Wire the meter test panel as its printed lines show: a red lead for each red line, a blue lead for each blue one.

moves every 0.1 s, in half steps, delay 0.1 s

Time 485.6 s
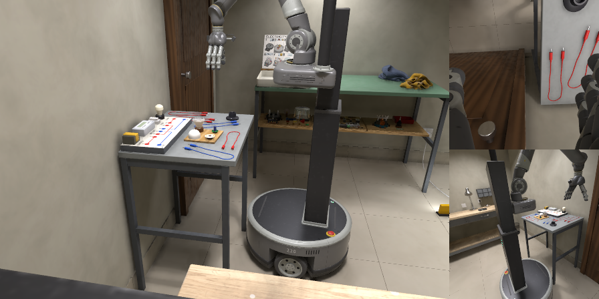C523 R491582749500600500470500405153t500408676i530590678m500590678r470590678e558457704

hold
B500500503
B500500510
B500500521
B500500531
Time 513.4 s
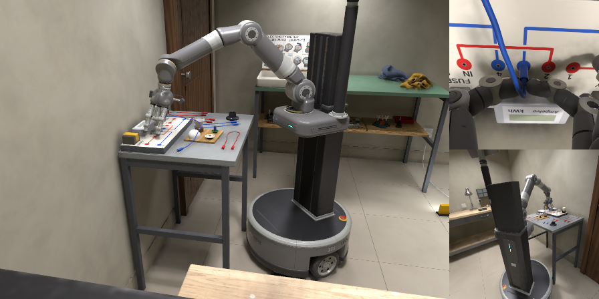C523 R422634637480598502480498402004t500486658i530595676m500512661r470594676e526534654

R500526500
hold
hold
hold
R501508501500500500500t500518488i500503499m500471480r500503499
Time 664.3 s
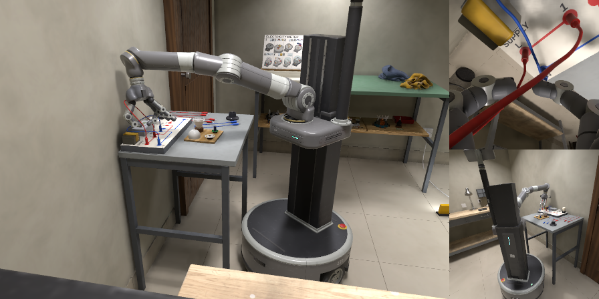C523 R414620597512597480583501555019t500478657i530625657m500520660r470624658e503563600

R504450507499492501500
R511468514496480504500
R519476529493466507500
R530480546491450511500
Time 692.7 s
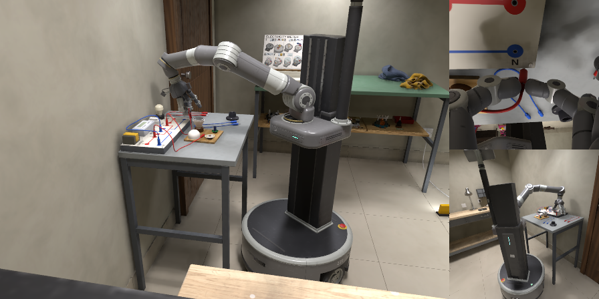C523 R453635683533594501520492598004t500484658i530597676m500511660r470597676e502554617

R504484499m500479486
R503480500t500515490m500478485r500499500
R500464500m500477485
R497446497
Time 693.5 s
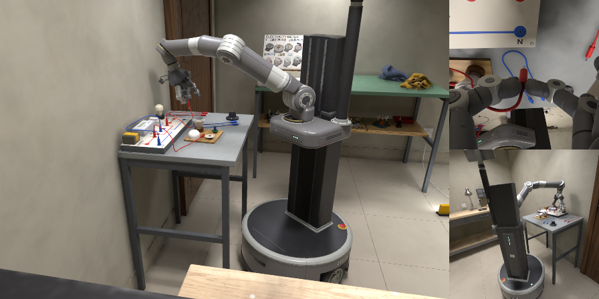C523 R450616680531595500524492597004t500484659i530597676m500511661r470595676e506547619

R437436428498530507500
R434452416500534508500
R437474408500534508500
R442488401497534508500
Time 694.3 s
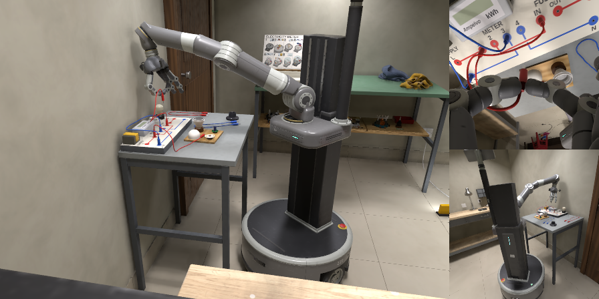C523 R425601643518598488568497573004t500484659i530597676m500511661r470595676e502554617

R482556440496518504500e497538445
R490568463497512503500
R495576483499506501500
R499576493
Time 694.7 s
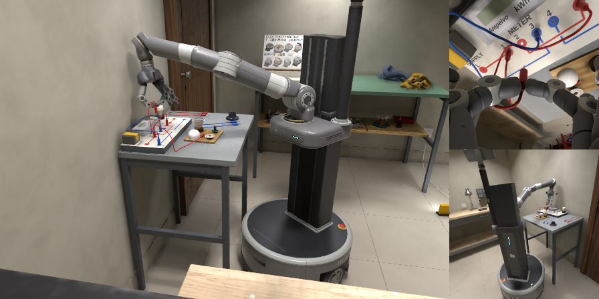C523 R420612629514598484578499563004t500484659i530597676m500511661r470595676e501563605

R501566499
R501552501
R500536500
R500520500
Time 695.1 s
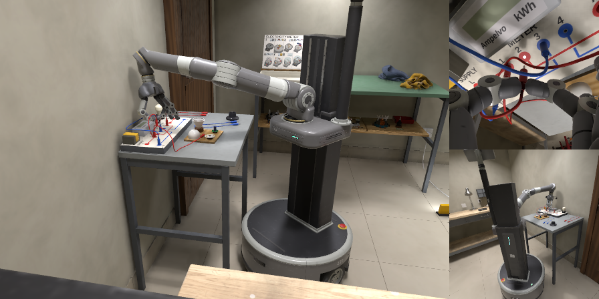C523 R420627628513598484578500562004t500484659i530597676m500511661r470595676e500570600

R500508500
R500502500
hold
hold
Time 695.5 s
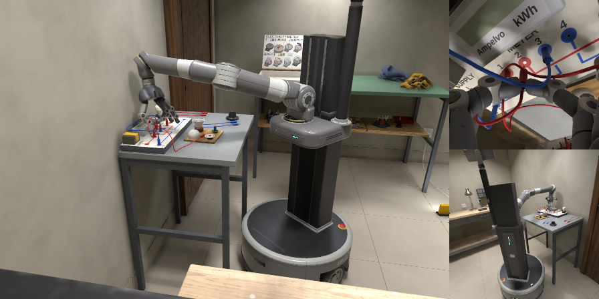C523 R420630628513598484578500562004t500484659i530597676m500511661r470595676e500571599

R501502501
R503504500499500501500
R503506500
R503506500500502503500
R501508501
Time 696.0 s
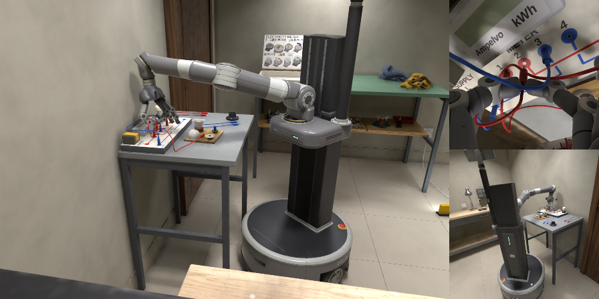C523 R420631628513598483578501562004t500484659i530597676m500511661r470595676e500571598

R500510500
R500510500
R500508500
hold
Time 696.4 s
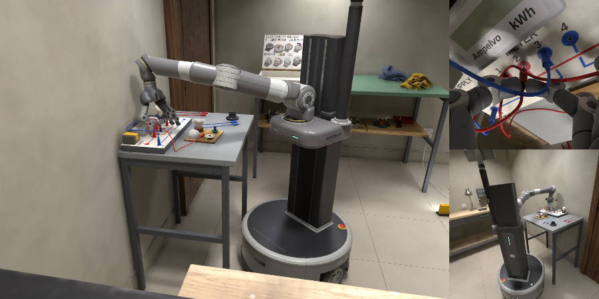C523 R420633628511598483579502562004t500484659i530597676m500511661r470595676e501572597

R500504500
R500504500
hold
Rt500518489m500473482
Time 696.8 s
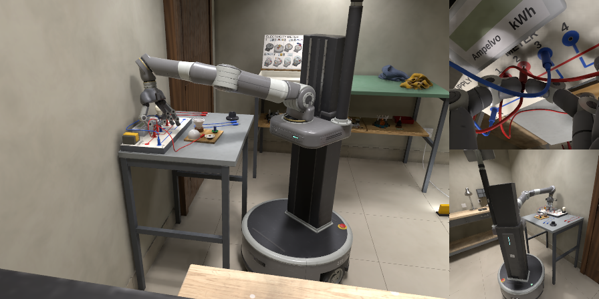C523 R420633628511598483579502562004t500484658i530597676m500511661r470595676e501572597

R499510501t500520487m500470478
R499514501t500520486m500469477
R499518501500500497500
R499518501t500521486
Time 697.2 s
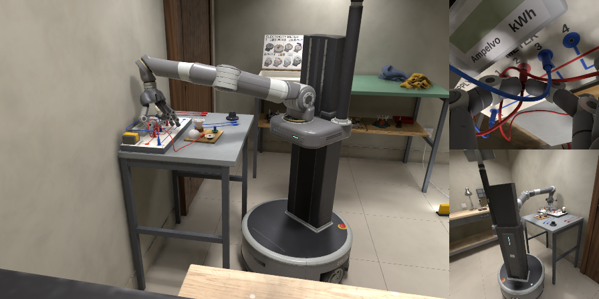C523 R420635628512598483579501562004t500485659i530597676m500511661r470595676e500573597

R500520503501498499500
R500524500
R501524499501500499500
R501520499e497516494
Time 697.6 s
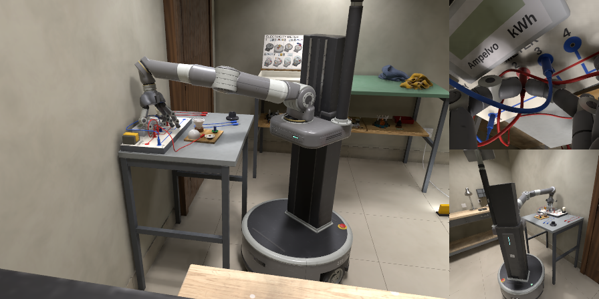C523 R420637629512598484578501562004t500485659i530597676m500512661r470595676e500574597

R500516497e497516494
hold
hold
hold
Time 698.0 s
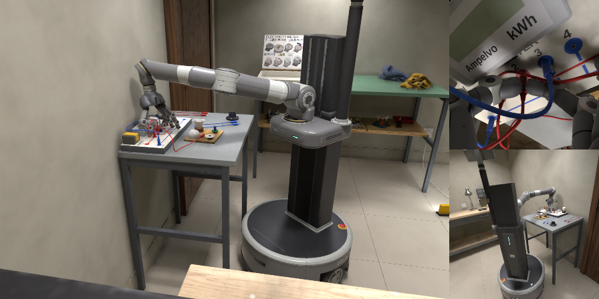C523 R420638629513598484578500562004t500485659i530598675m500512661r470595676e500576596

hold
hold
hold
hold
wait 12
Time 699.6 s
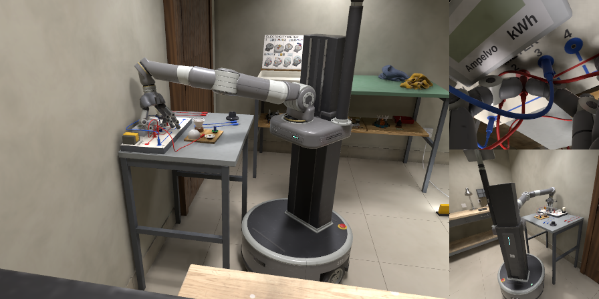C523 R420638629513598485578500562004t500485658i530598675m500512661r470595676e500576596

hold
hold
hold
hold
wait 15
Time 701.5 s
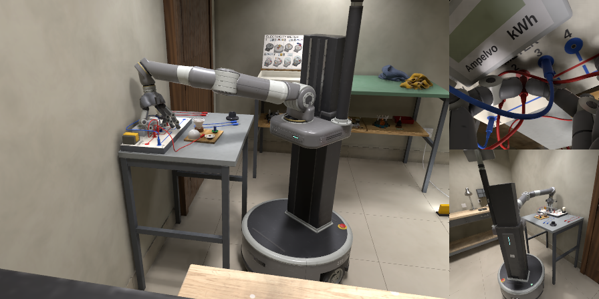C523 R420638629513598485578499562004t500485658i530598675m500512661r470595676e500576596

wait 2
R499506499i500499500
R499500499t500514490i500504498m500476483r500508496
R499500499t500502497i500512493m500493493r500520489
R499498499t500494500i500522486m500506498r500522487
R499492499t500492500i500517489m500508498r500519487
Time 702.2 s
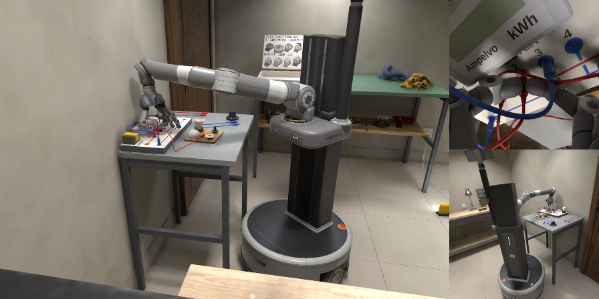C523 R420638629513598484578500562004t500485658i530606671m500512661r470608669e500576596

R500484497t500491500i500513490m500509500r500513490
R500482497t500493500i500507494
R502482496t500498500m500501501
Rt500501500i500504497
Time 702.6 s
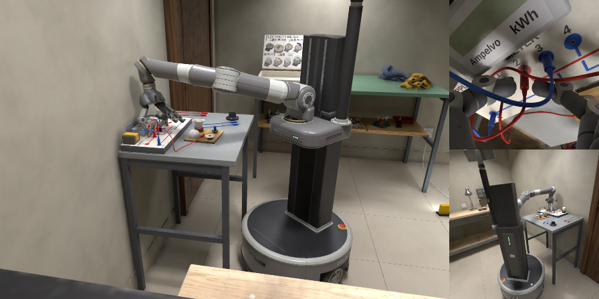C523 R420635628513598484579500562020t500477658i530621660m500521660r470624658e500574597

R501496499
Rm500499500
hold
Rt500504500m500496500
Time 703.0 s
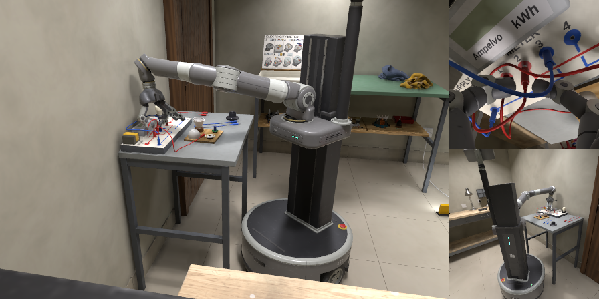C523 R420634628513598484579500562019t500478658i530624657m500520660r470625657e500573597

R500500503t500505500m500495500
R501500504m500495500
Rt500504500m500495500
Rt500503500m500495500
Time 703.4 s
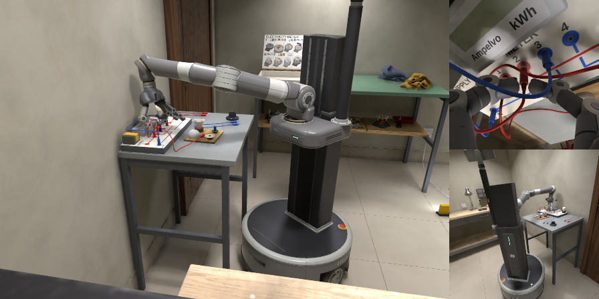C523 R420634628513598484579500562009t500482658i530625657m500515660r470625657e500573597

Rt500504500m500495500
Rt500504500m500495500
Rt500504500m500496500
Rt500505500m500499500
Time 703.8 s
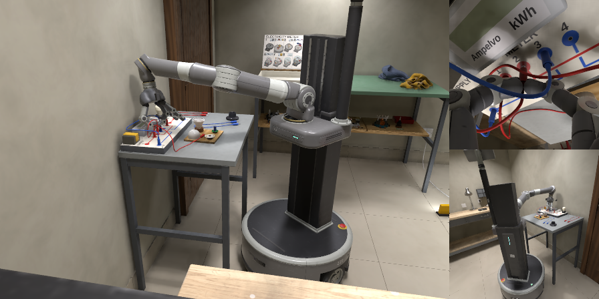C523 R420634628513598484579500562000t500486658i530625657m500510661r470625657e500573597

Rt500504497i500499501m500493496r500499500
Rt500511492i500494505m500481487r500496503
Rt500517487i500493506m500471478r500493506
R501506501t500519486i500492506m500468476r500492506
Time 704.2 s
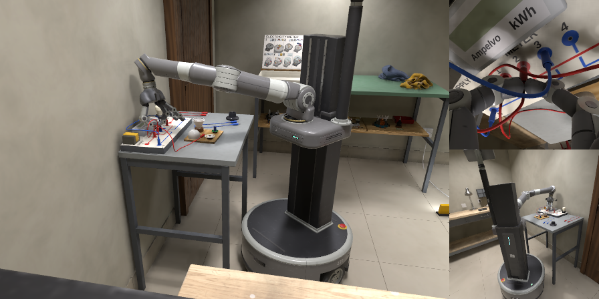C523 R420633628513598484579500562000t500487659i530620661m500510661r470621660e500573597

R501510501i500492506r500492506
R500516500i500492506r500492506
R499520499i500492505r500492505
R500524497i500492505r500492505
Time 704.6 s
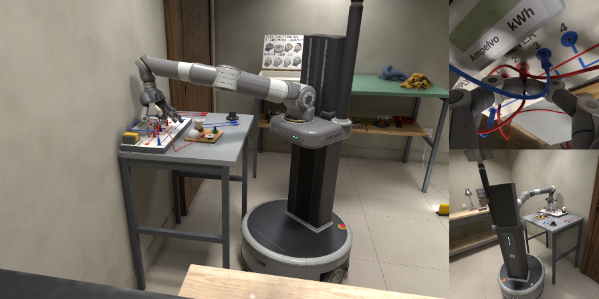C523 R420634629512598484579500562000t500488658i530612667m500511661r470612667e500573597

R500530497i500492505r500492505
R500534497i500492505r500492505
R499536499i500492504r500492504
Ri500493503m500468477r500493504
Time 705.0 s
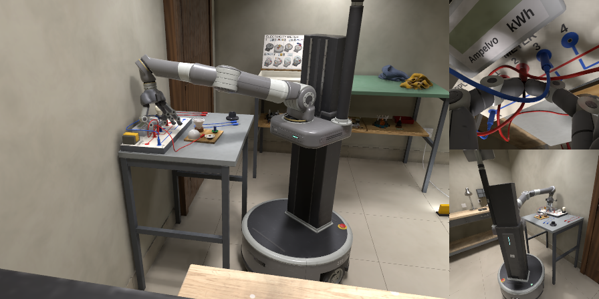C523 R420635629512598484579501562000t500487657i530602673m500511660r470602673e500574597

R500528497i500495502r500494503
Ri500496502
hold
R501524499t500519488i500499501m500469478r500499500
R500512497t500513492i500508496m500477485r500507496
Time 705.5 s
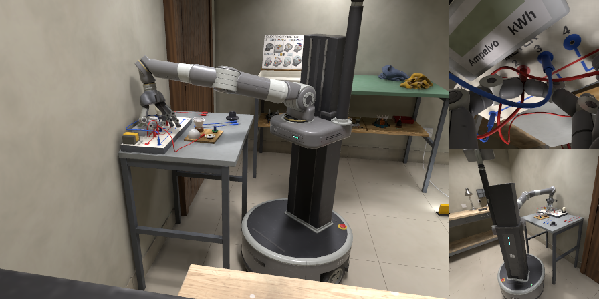C523 R420636629512598484579501562000t500487657i530595676m500510660r470595676e500574597

R497500497500500500500t500501497i500517491m500494495r500517491
R497498497t500493501i500522486m500508500r500522487
R500498497t500491501i500520486m500510500r500519487
R500490497t500491501i500515489m500511501r500513490
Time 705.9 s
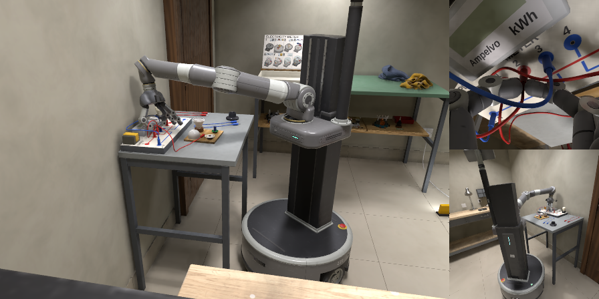C523 R420635628512598484579500562006t500484657i530613666m500513659r470614666e500574597

R500478500t500496500m500505500r500509493
R501460501m500501500
R501442501
R501424499i500502498e505466520
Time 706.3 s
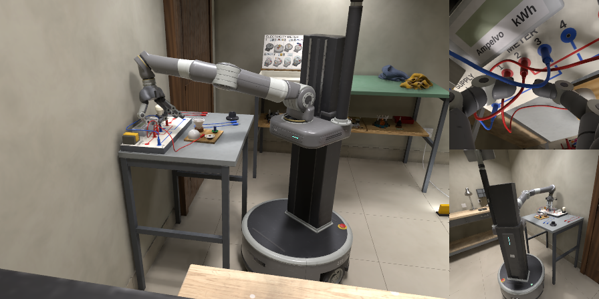C523 R420629628512598484579501562019t500478657i530623658m500520660r470623658e501571598

R504412499r500502498
R510406499
R513408499
R516420496
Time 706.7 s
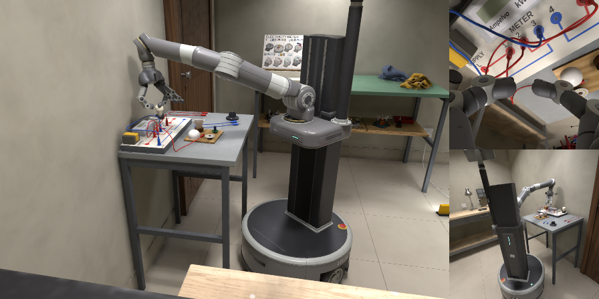C523 R421609628512598484579501562018t500478658i530623659m500520660r470623659e503561603

R516436496
R511456497
R508474500
R504490499
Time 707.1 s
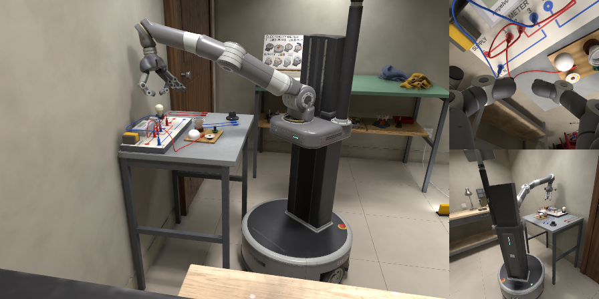C523 R424596627512598484579501562018t500478658i530623659m500520660r470623659e506553606

hold
hold
hold
hold
R507500496501506499500
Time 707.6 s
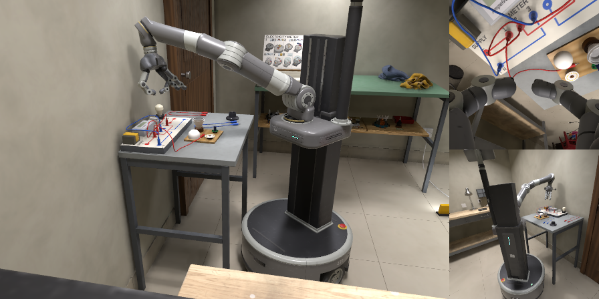C523 R425595627512598484579501562018t500478658i530623659m500520660r470623659e507552607

R517500492504514499500
R533500485510528496500
R549500479516540493500
R562500472519554493500e552492421
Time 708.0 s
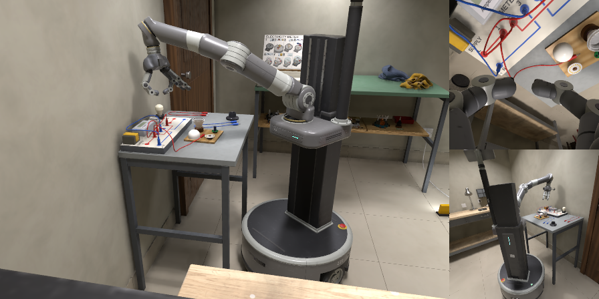C523 R430595625512598487588496548018t500478658i530623659m500520660r470623659e510552600

R574502468521564493500
R581510467524568494500
R580522465524568494500e556540405
R573538467523564495500e553550414
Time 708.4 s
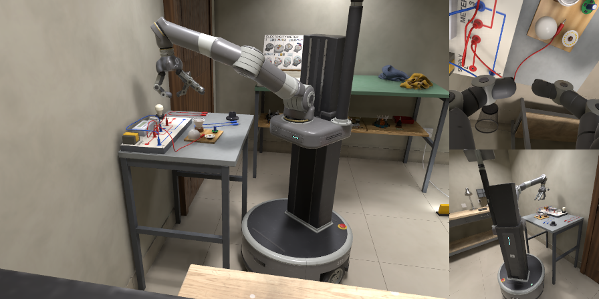C523 R446597618511599497599489500018t500478658i530623659m500520660r470623659e522554580

R566552473521558496500e542568422
R551570479517546498500
R536580485511530497500
R519582493506516497500
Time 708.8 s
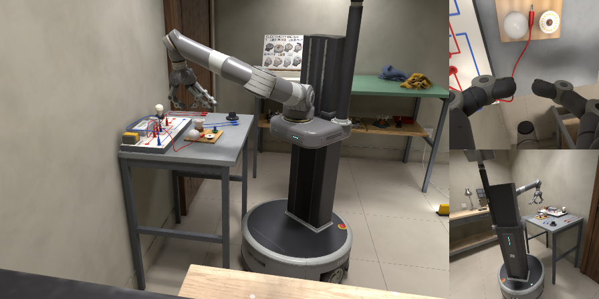C523 R460612612512599506590491458018t500478658i530623659m500520660r470623659e532574559

R509580497501506499500
R503580500501502499500
R500576500
R500568500
